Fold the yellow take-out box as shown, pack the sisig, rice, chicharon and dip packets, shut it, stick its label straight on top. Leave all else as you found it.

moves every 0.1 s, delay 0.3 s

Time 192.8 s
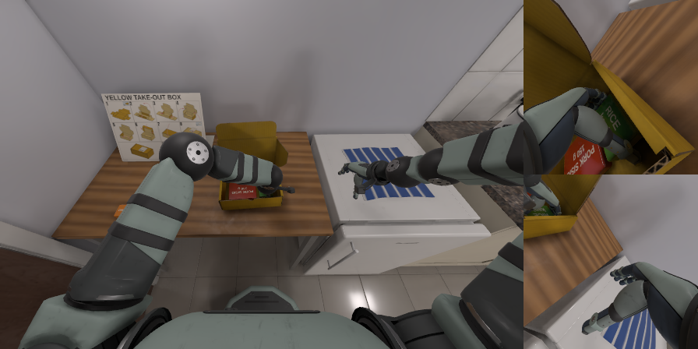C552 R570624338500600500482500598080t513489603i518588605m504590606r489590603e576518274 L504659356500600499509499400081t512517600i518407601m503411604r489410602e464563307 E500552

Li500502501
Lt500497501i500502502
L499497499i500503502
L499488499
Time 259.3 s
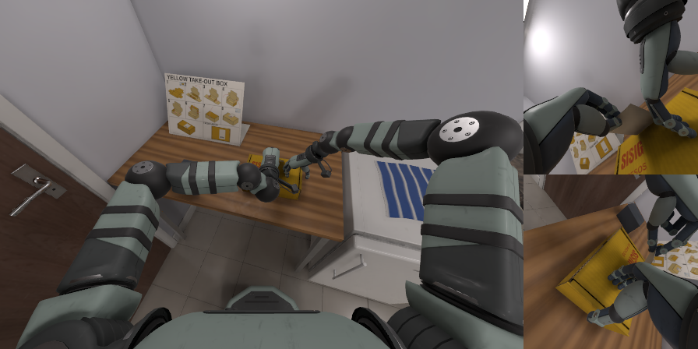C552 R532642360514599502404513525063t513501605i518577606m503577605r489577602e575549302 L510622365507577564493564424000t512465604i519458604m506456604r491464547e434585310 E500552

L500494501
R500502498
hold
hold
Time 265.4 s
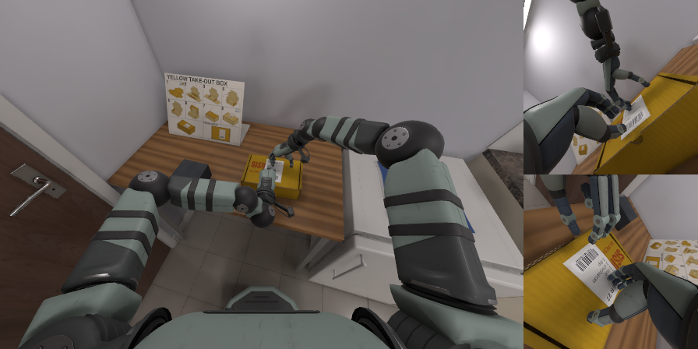C552 R518641373514599502404513525063t513501605i517578605m503578605r489577602e561557309 L506634352508577563491563423019t513476604i520446605m505445606r491466555e432592309 E500552

L479499512496512502500e520435486
L477497513496512502500e520454486
L477501513496513501500e514475491
Ri501500500 L477507513496514501500e504497499
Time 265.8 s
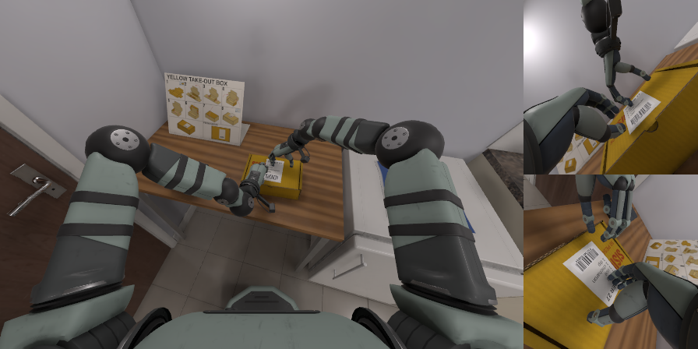C552 R518641373514599502404513525063t513501605i518578605m503578605r489577602e561557309 L499635356517581556476559423018t513476604i520446605m505445606r491466555e434560308 E500552

L483510510497511501500e497507503
L492509504499506500500e498510504
L499508499
L501508498
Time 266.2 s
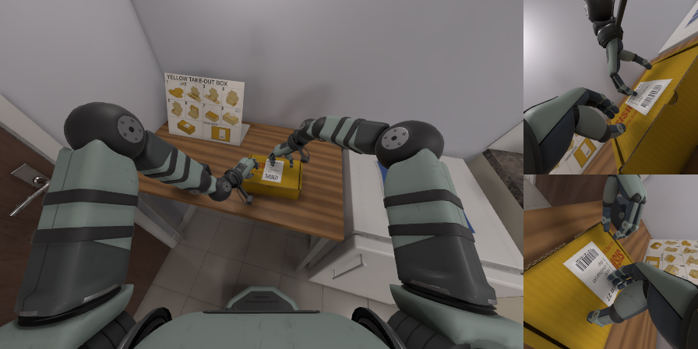C552 R518641373514599502404513525063t513501605i518577605m503578605r489577602e561557309 L489638362525585546458553426018t513476604i520446605m505445606r491466555e440548305 E500552

L500505499
L500502499
hold
hold
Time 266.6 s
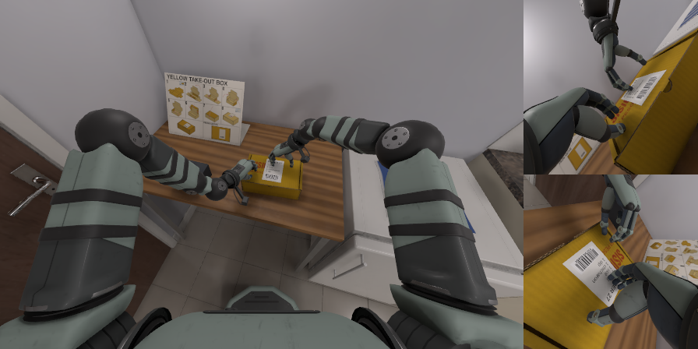C552 R518641373514599502404513525063t513501605i518578605m503578605r489577602e561557309 L489640362527585546457553427017t513475604i520446605m505445606r491466555e440551306 E500552

R498502487
R495503475
R494503469 Lt500502501
R495503469 Lt500503501
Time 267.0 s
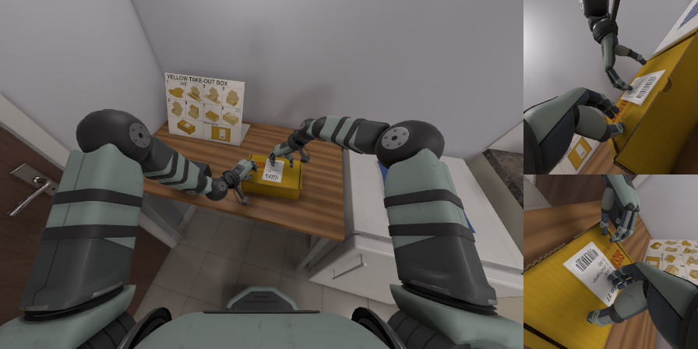C552 R518641372514599503404513526063t513501605i517578605m503578605r489577602e562556308 L489640362527585546457553427017t513474604i520446605m505445606r491466555e440551306 E500552

R495502470e508490495
R493502472i500499500e506493496
R484502484e493499501
R479501497e484504505 Lt500504501
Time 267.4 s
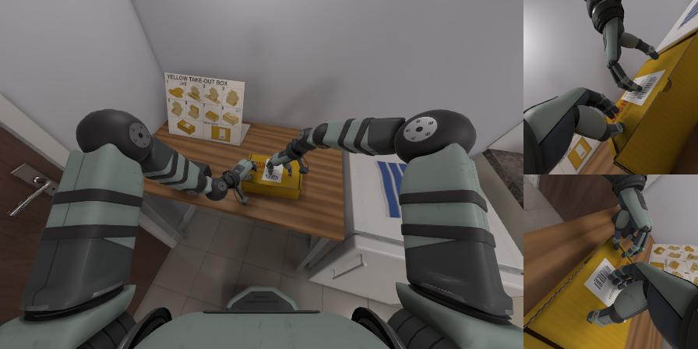C552 R516641361514599503404513525063t513501605i518578605m503577605r489577602e565551306 L489640362527585546457553427016t513474604i520446605m505445606r491466555e440551306 E500552

R495501499e495503503
R519501495e513499497
R534501493 Lt500505500
R535501494
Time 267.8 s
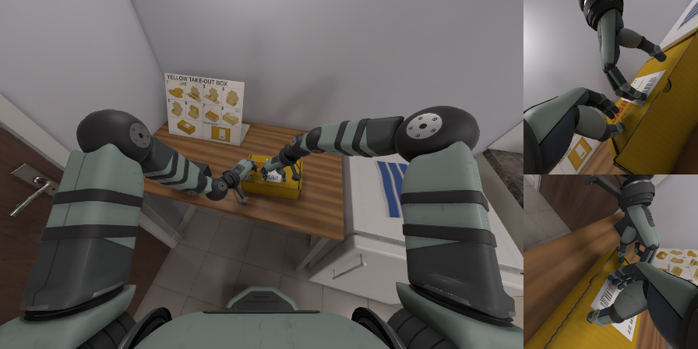C552 R510642356514599502404513525063t513501605i518577605m503578605r489577602e565549305 L489641362527585546457553427017t513474605i520446605m505445606r491466555e441551306 E500552

R524501504
R511501515m500498501 Lt500505501
R506500520
R502500520
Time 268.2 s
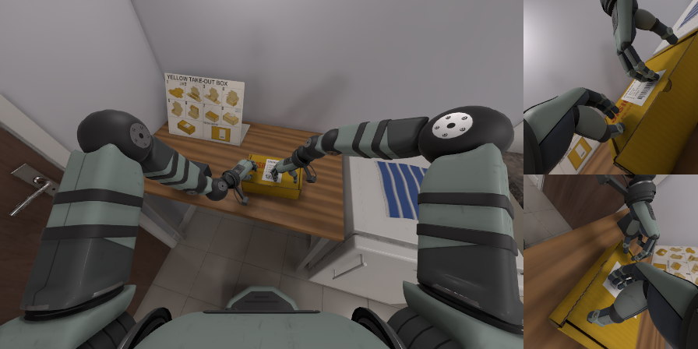C552 R522642355514599502404513525064t513501605i518577605m504578605r489577602e571548303 L489640362526585546457553427018t512475604i520446605m505445606r491466555e440552306 E500552

R489501515 Lt500505501
R476501509m499501500
R468501506m499503500
R468501506i499501500
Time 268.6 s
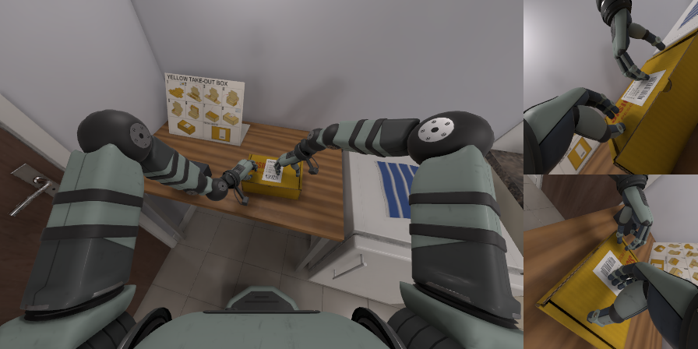C552 R521641363514599502404513525061t513501605i518577605m504575606r489577602e568551306 L489640362527585546457553427018t513475604i520446605m505445606r491466555e440551306 E500552

R482501511m500504500
R496500517 Lt500505502
R504500521i500502500
R507500519m500502500
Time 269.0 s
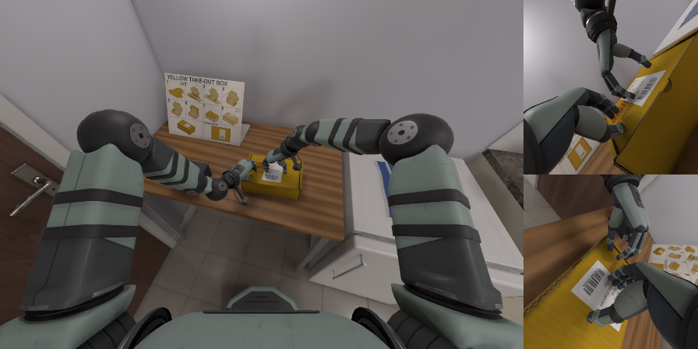C552 R510641367514599502404513525062t513501605i518576605m503576605r489577602e559554308 L489640362527585546457553427018t513475604i520446605m505445606r491466555e440551306 E500552

R517501509500500499500 Lt500506501
R528501499
R535501493i500499500
R534501492m500498500
